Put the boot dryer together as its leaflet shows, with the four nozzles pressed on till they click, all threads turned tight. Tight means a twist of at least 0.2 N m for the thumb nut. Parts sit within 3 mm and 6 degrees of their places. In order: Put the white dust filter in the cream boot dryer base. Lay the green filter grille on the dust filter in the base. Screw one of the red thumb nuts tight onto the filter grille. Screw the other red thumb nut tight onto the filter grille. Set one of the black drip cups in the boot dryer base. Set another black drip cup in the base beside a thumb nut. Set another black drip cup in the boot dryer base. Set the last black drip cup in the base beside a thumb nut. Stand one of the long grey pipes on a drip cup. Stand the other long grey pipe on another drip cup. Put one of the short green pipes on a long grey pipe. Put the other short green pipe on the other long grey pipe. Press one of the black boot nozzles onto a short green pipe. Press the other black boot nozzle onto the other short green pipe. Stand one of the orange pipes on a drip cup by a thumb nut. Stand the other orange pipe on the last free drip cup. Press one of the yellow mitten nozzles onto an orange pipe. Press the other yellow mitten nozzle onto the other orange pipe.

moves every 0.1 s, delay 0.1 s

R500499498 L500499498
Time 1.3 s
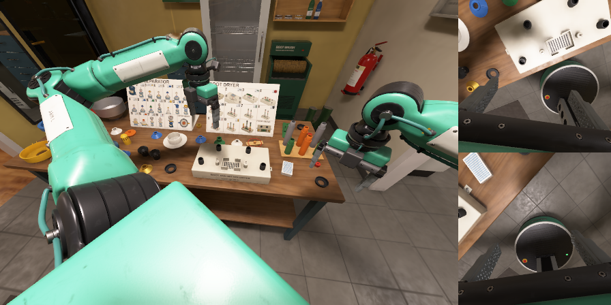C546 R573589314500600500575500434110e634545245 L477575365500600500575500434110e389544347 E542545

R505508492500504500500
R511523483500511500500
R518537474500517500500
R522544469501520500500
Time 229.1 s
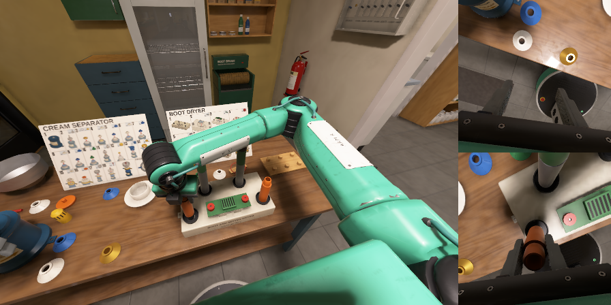C542 R464612316499598518600500501033e547554349 L373594271500600501590500543068e344561185 E485542

R501512499
R501511499
R501508499
R501505499
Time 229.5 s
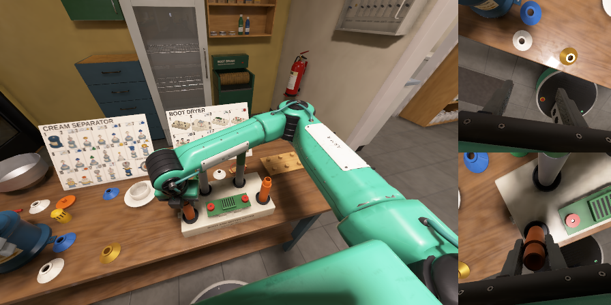C542 R464617316499598518600500501033e547557349 L373594271500600501590500543068e344561185 E485542

hold
hold
hold
R501500500500500499518 L501499499500500500492
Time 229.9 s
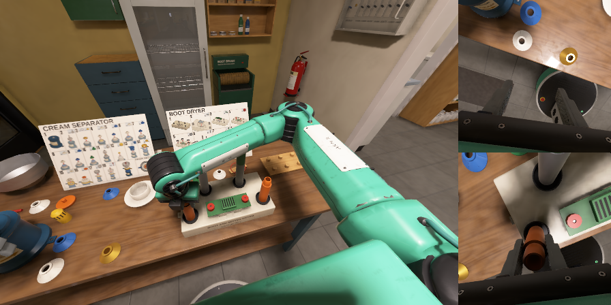C542 R464619316499598518600500501033e547557349 L373594271500600501590500543068e344561185 E485542

hold
hold
hold
R502491499 L501500510500502500500
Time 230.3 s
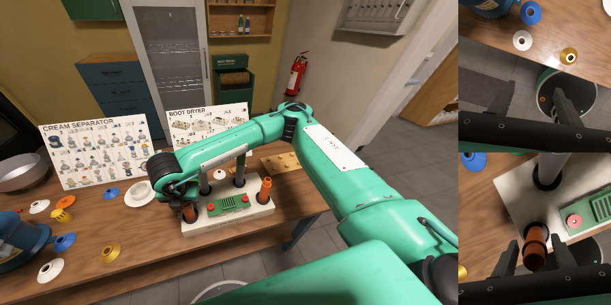C542 R464619316500598518600499501051e546557349 L373594271500600501590500543060e344561185 E485542

R501478499 L500502528500507500500
R501468500 L497507545500512500500
R501465500 L493514553500515500500
R510467500 L488521554500515500500
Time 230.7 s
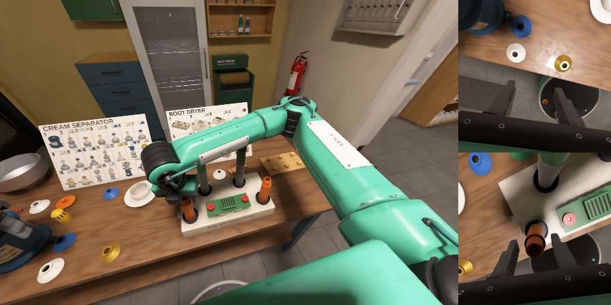C542 R464610316500598518600500501051e546553349 L371597284500600500595499532060e341557195 E485542

R525471502 L483527551500516501500e496486545
R543479505499500500500e543489501 L478531547501516501500
R557486507498499500500e559493499 L474533542501516501500
R563489507497499500500 L468536535501516500500
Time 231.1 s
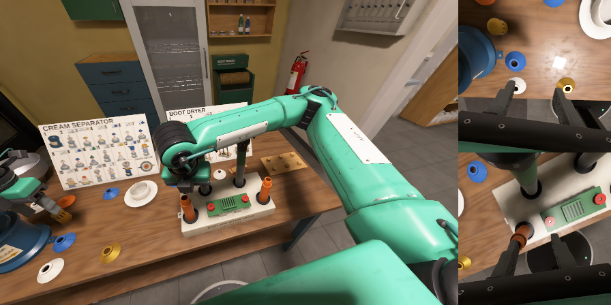C542 R476599317500598517600500501051e557547349 L363609305500600499600500509060e339551214 E485542

R566492507497499500500 L462538529501516500500
R566494507497499499500 L458537522501515501500
R567495508497499499500 L458534515501515501500
R568495508497499499500e578507469 L461528508501513501500
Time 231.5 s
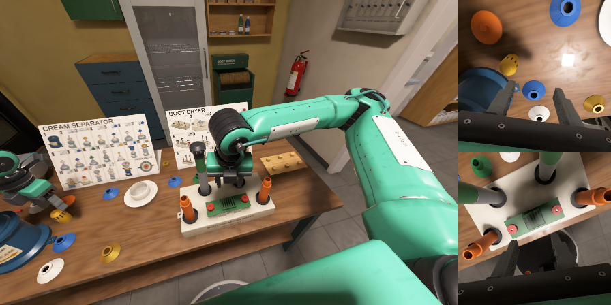C542 R503596321500599513600500503051e586547345 L347624317500600499599499487060e339553224 E485542

R567496507497499499500e577507462 L469519503501510501500
R567497508498499499500e573506454 L480511501501506501500
R567497508498499499500 L491504500
R568497508497499499500
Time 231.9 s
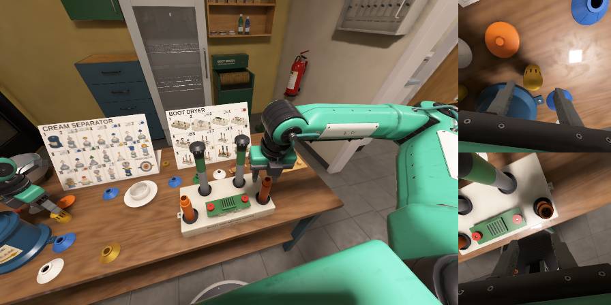C542 R530594325500599510600500505051e618549330 L336632319500600500597500475060e339555228 E485542

R568498508497499500500 L501498499500500500500
R568498508497499500500
R568498508498499499500
R567498508498499499500 L500499499
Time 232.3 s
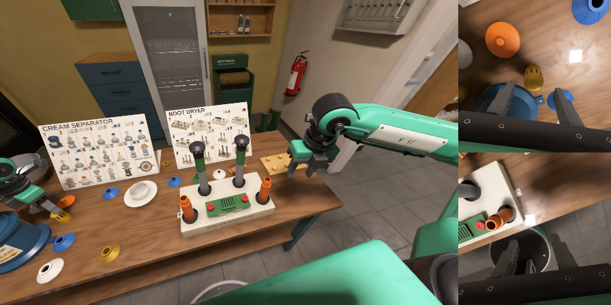C542 R557593328499600506600500506051e643554303 L335632319500600500597500475060e339555228 E485542

R566498508498499499500
R565498508497499499500
R563499508497499499500
R555499507498499499500
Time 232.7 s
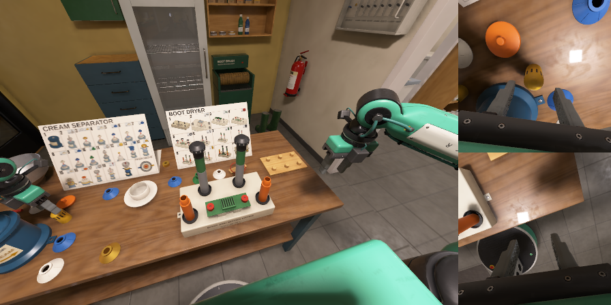C542 R584593332500600502600500508051e655557277 L335632319500600500597500475060e339555228 E485542

R543499505499499499500e505505476 Le499500502
R527499504
R512500502
R504500500
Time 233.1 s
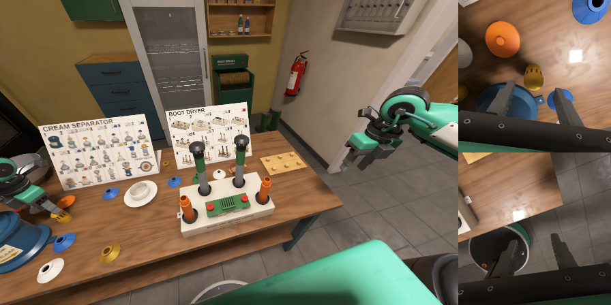C542 R599593334500600500600500509051e658559265 L335632319500600500597500475060e339555228 E485542

hold
R500499499
L500505499
L499516500
L499525500
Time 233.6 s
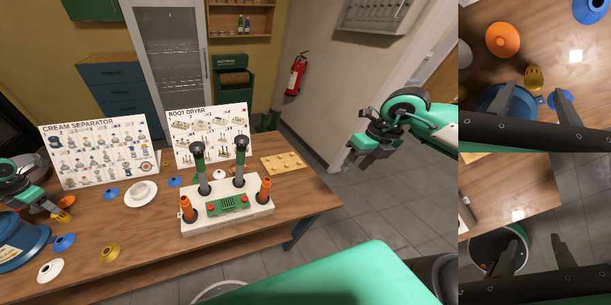C542 R600593334501600500600499509051e658559264 L335633319500600500597500475060e339555228 E485542

L499528500e502505508
L500525499e501503508
L500519499
L501511499
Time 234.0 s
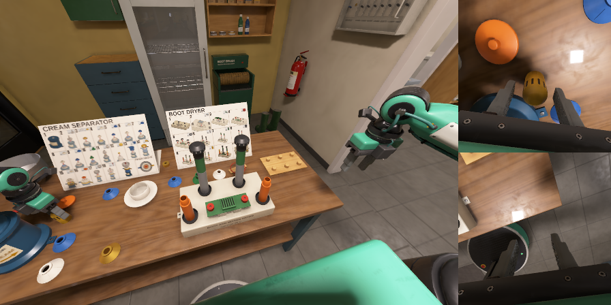C542 R600593334501600500600499509051e658559264 L335644319500600500597500475060e339558231 E485542

L501505499
hold
L500499499
hold
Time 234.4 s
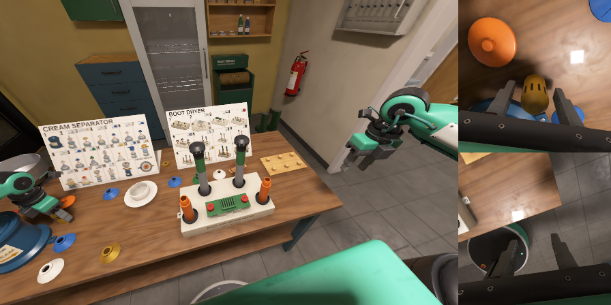C542 R600593334501600500600499509051e658559264 L335648319500600500597500475060e339559232 E485542

L500499499500500500464
hold
hold
hold
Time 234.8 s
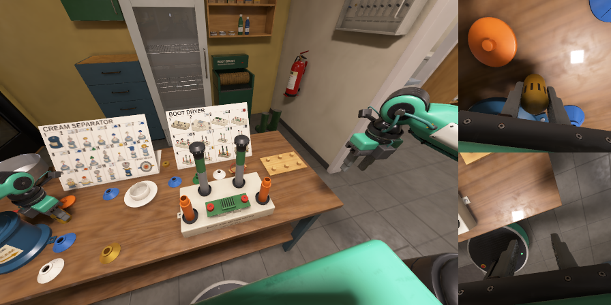C542 R600593334501600500600499509051e658559264 L335647319500600500597500475035e339559232 E485542

L500493500
L500483500
L502475497
L505472493
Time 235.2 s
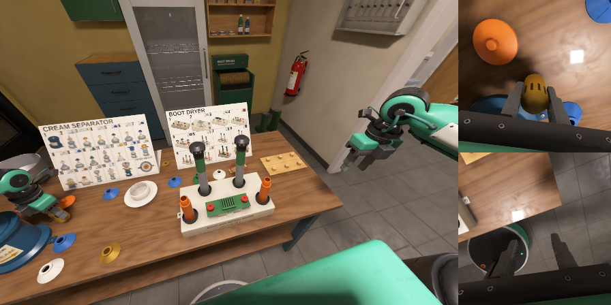C542 R600593334501600500600499509051e658559264 L335643319500600500597500475035e339558231 E485542

L515470490
L530467488500499500500
L545466488500498500500
L554467490500498500500e500491493
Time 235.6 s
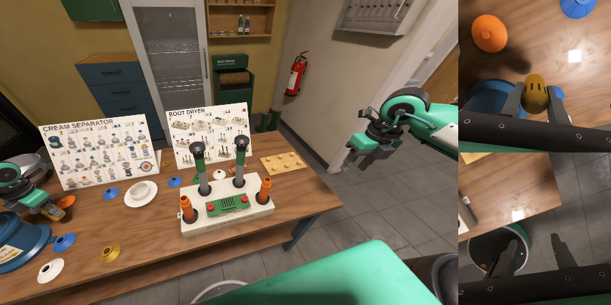C542 R600593334501600500600499509051e658559264 L344631315500600500597500476035e339556225 E485542

L558471491499497500500e500490500
L560473494e501492509
L562475496500498499500e502491515
L563477497500498499500e503491521
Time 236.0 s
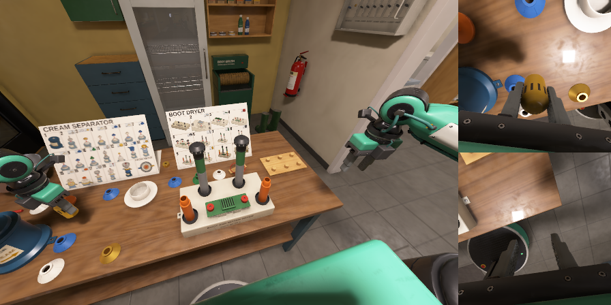C542 R600593334501600500600499509051e658558264 L367619312499600500598501479035e338552224 E485542

L563477497500497499500e505487527
L564479498
L564480499500498500500
L564482500500497500500
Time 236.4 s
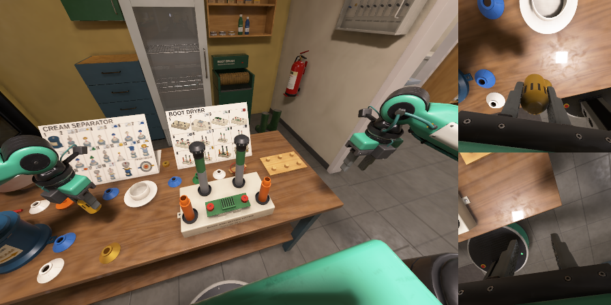C542 R600593334501600500600499509051e658559264 L393610312499600500598501482035e340547233 E485542

L565483501500497499500e516482547
L564484502500498499500e521480550
L564484502500498499500e525479551
L564485503500498499500
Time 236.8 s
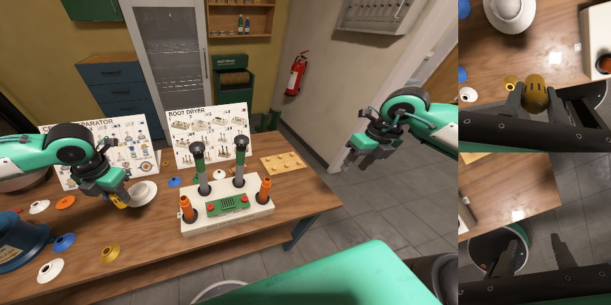C542 R600593334501600500600499509051e658558264 L420603312499600500599501486035e346540252 E485542

L565486504500498499500
L564487505500498500500
L565488505500497500500e544483551
L564489506500497499500e549483547
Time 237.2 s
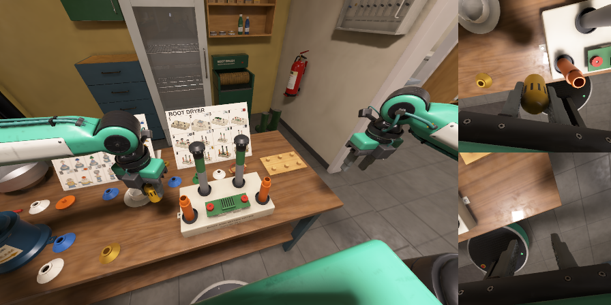C542 R600593334501600500600499509051e658559264 L447597314499600500599501489035e360532275 E485542

L564490507501498499500e551486543
L564492507501498499500e555489540
L564493508500498499500e558492537
L564494510500498499500e559494533
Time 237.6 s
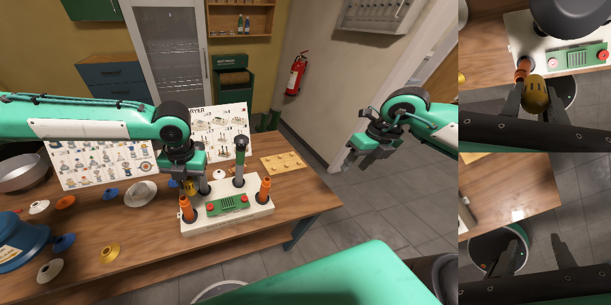C542 R600593334501600500600499509051e657559264 L474594317499600500600501493035e382526293 E485542

L564496512501498499500e561496529
L564498513501497499500e562499525
L564500514501497499500e563502521
L562502515e563505517
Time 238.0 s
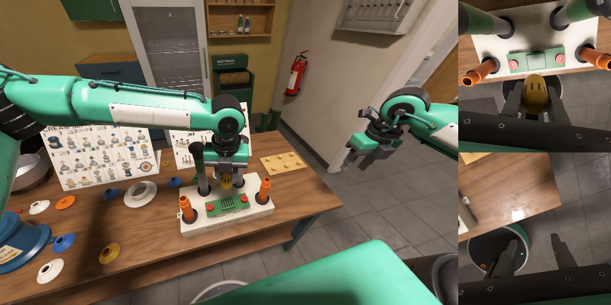C542 R599593334501600500600499509051e657559264 L501593323499600500600501496035e407524305 E485542

L560504517501498500500e561508513
L556506518501498499500e558511510
L546508517501498499500e549512506
L533507514e537510503
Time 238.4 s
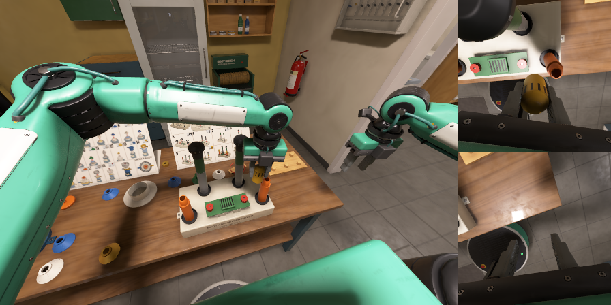C542 R599593334501600500600499509051e657559264 L525595330499600500600501499035e432526311 E485542

L520504509
L508501504
L500500501
L498499500500499500500
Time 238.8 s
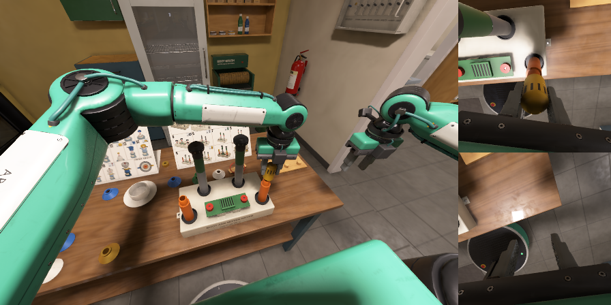C542 R599593334501600500600499509051e657559264 L533597333500600500600500500035e443529312 E485542

hold
L499499499500500500500
hold
hold
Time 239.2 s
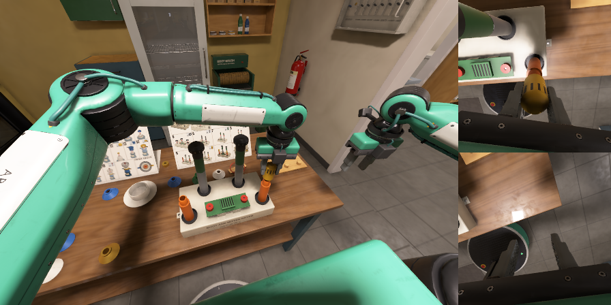C542 R599593334500600500600500509051e657559264 L533597333500600500600500501035e443529312 E485542

L499502498500500499500
L499505497
L499507498499500499500
L499507499
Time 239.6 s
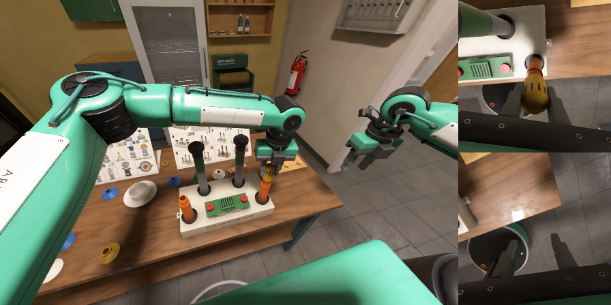C542 R599593334500600500600499509051e657559264 L533598333500600500600500500035e442530312 E485542

L499510499
L499513498
L499513498
L499511499
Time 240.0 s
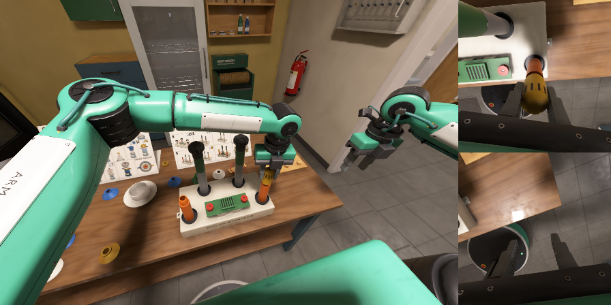C542 R599593334500600500600499509051e657559264 L533603333501600499600499501035e442532313 E485542

L500512499
L500511499
L499511498
hold
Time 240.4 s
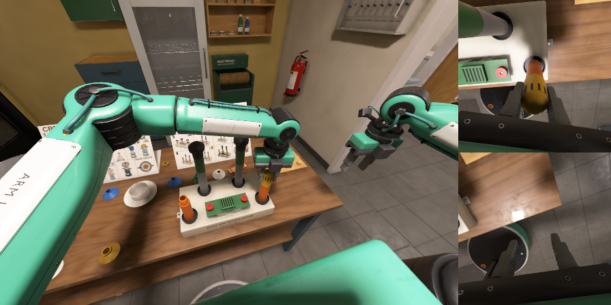C542 R599593334501600500600499509051e657559265 L533606333501600500600499501035e442534314 E485542

L499502499
L499499499
L499498498
hold
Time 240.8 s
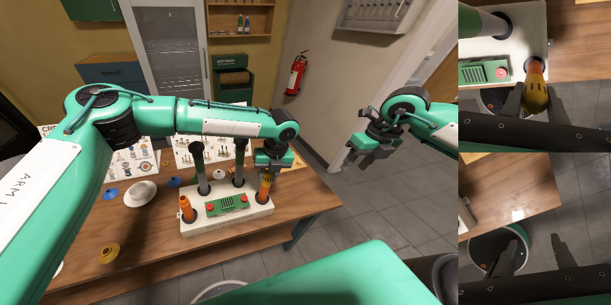C542 R599593334500600500600499509051e657558264 L533606333501600499600499501035e442535314 E485542

hold
L500498499
L500498499500500500517
hold
L499499499
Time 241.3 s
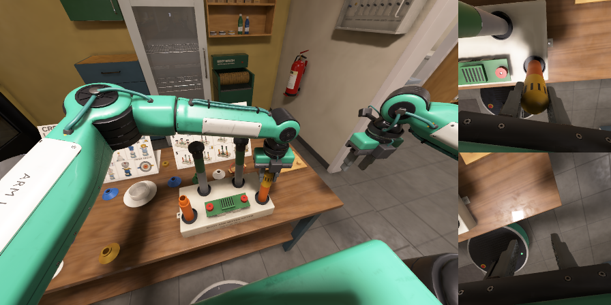C542 R599593334500600500600499509051e657559264 L533606333501600499600499501043e442535314 E485542

hold
L499497499e502496499
L499485499
L499472499
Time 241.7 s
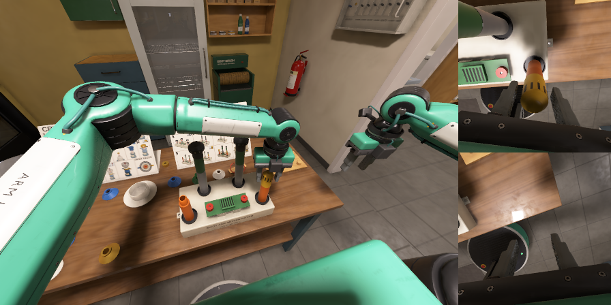C542 R599593334500600500600499509051e657559264 L533605333501600499600499500052e442534313 E485542

L496465498
L489465497
L471470496500499500500e474483495
L452476495500497500500e456483493
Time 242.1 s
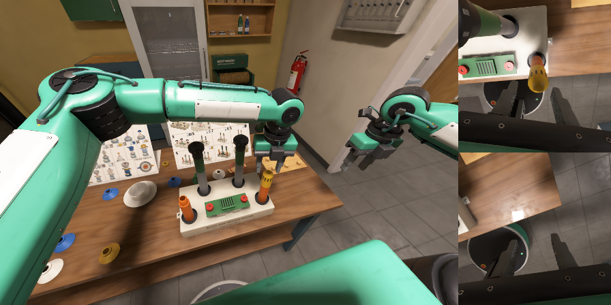C542 R599593334500600500600500509051e657559264 L529592333501600499600499501052e439528312 E485542

L440481493500496500500e445487491
L436485493500496500500e441491488
L435488493500497500500e441493484
L435490493500497500500
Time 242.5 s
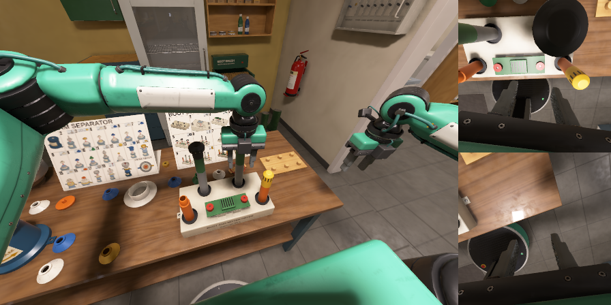C542 R599593334500600500600500509051e657559264 L505585330501600500600499506052e418522308 E485542

L434492492499496501500
L433493492499496501500
L433495493500496501500e444502470
L433496493500496500500e446503466
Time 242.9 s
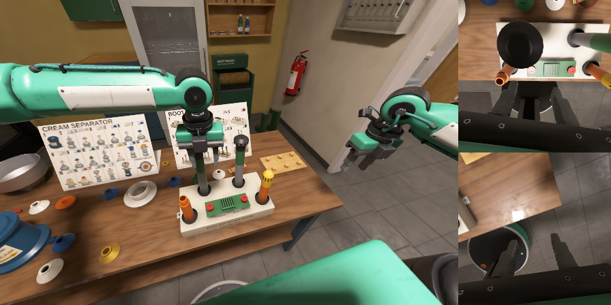C542 R599593334500600500600500509051e657559264 L479581328501600500599499511052e393521298 E485542

L433497492499496500500
L433497492499496501500
L433499493500496501500
L433499493500496501500e458511457
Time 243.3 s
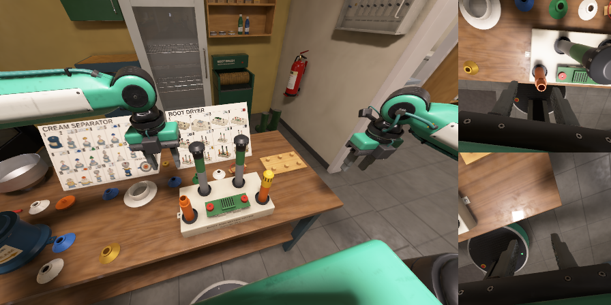C542 R600593334500600500600500509051e658559264 L451580325501600500599499517052e371524283 E485542

L433500492500496501500e462511455
L435500492500497501500e467513456
L435502493500497500500e470516456
L433503494500496500500e474515456
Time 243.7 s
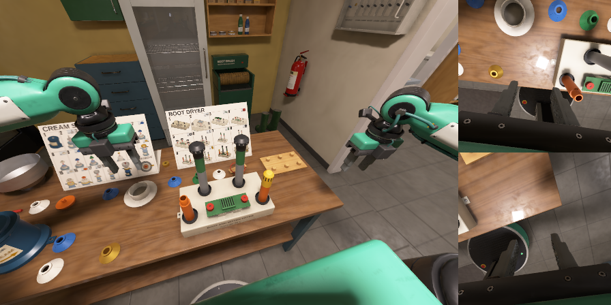C542 R600593334500600500600500509051e658559264 L424580323501600500598499522052e355529264 E485542

L433504493500496500500
L434504492500496501500
L435505493500496501500
L435506493499496501500
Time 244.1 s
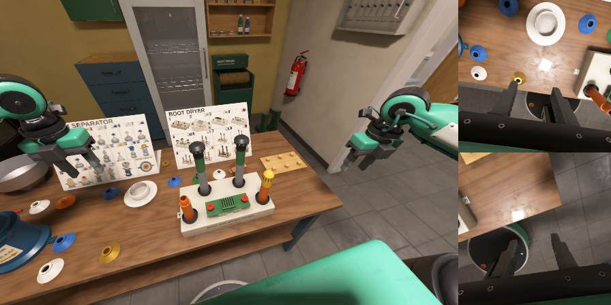C542 R600593334500600500600500509051e658559264 L397582320501600500596499527052e345536245 E485542

L435507494500496500500e491512468
L435508494500496501500e493510471
L435508493500496501500e495510476
L435510493500496501500e496510480
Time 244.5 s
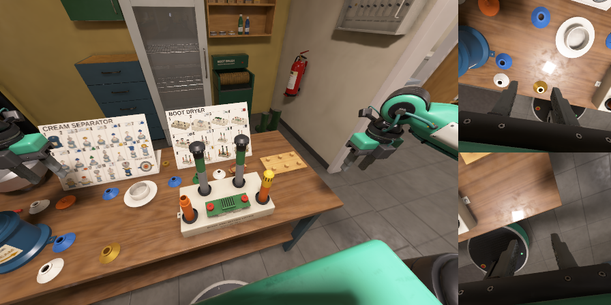C542 R600593334501600500600499509051e658559264 L370585318501600500595499533052e340542231 E485542

L436512494500497501500
L436514494500497501500
L437516494501496501500
L438517495501496501500
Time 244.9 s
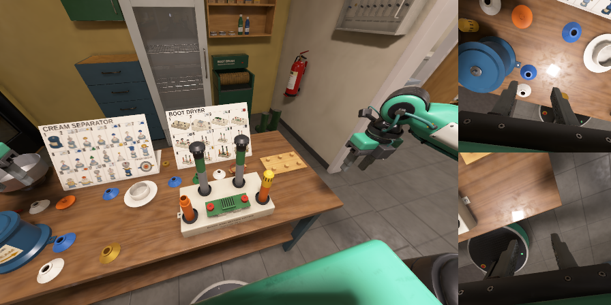C542 R600593334501600500600499509051e658559264 L343591315501600499593499537052e339547223 E485542

L438520494500496501500
L440523495500496500500e500502505
L441527495501496501500
L443530496501496501500
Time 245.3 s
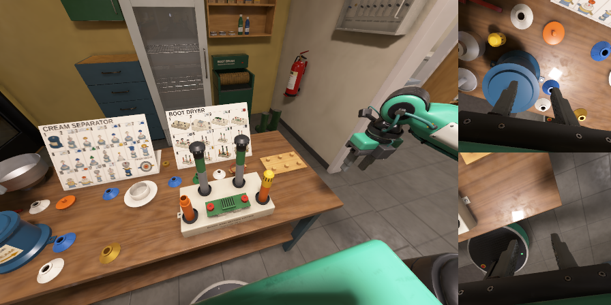C542 R600593334501600500600499509051e658559264 L317600312502600500590499543052e339550221 E485542

L447537496500496501500
L453542497500496501500
L463546497501497501500
L474547498501497501500e502512519
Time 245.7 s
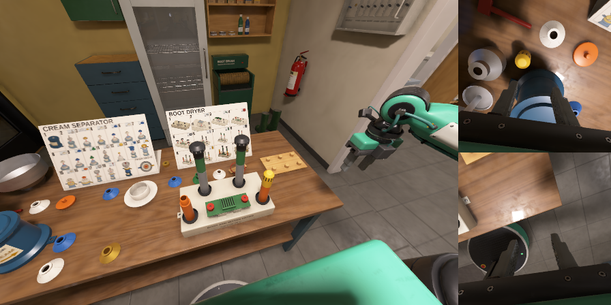C542 R600593334501600500600499509051e658559264 L296617310501600500588499548052e339553227 E485542

L485540500e502511516
L494529501500498502500e502508512
L499516501
hold
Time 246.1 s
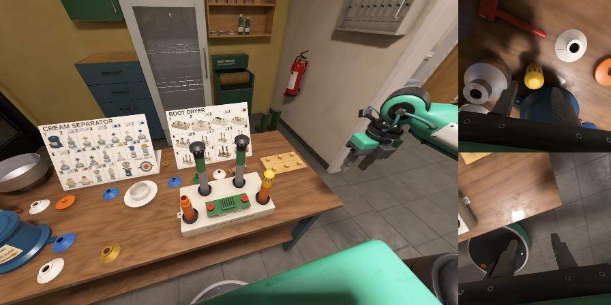C542 R600593334501600500600499509051e658559264 L290632310500600500586500550052e340557233 E485542

hold
hold
hold
L501509499500500499496
L500519498
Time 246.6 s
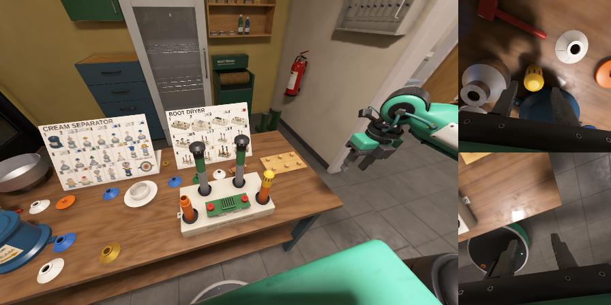C542 R600593334501600500600499509051e658559264 L290633310500600500586500550052e340558233 E485542

L500525498
L500523499
L501519500
L501513500
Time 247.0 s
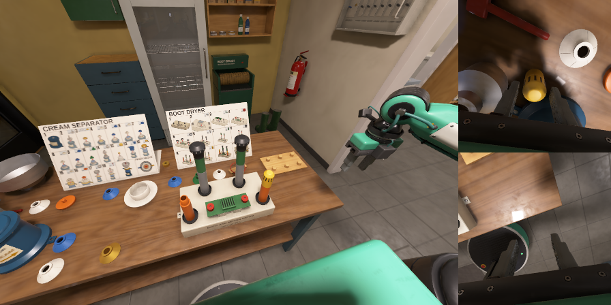C542 R600593334501600500600499509051e658559264 L290642310501600500586499551048e340561235 E485542

L501506499
L501501499
hold
hold
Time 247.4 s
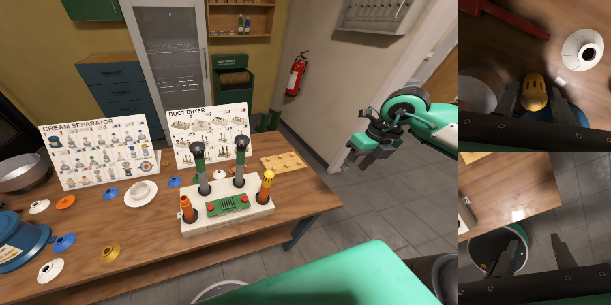C542 R600593334501600500600499509051e658559264 L290646310501600500586499550048e340563236 E485542

L500499499501500500476
hold
hold
hold
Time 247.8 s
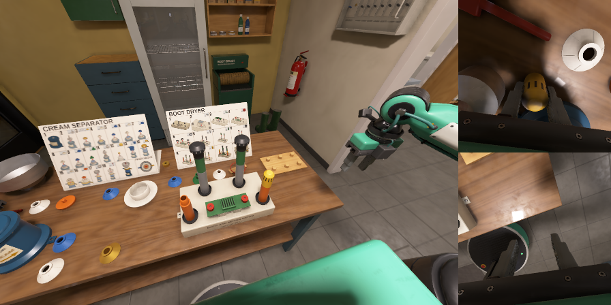C542 R600593334501600500600499509051e658559264 L290646310501600501586499550035e340563236 E485542

L501493500
L501483500
L501474499
L501472499e499487496
L502474504
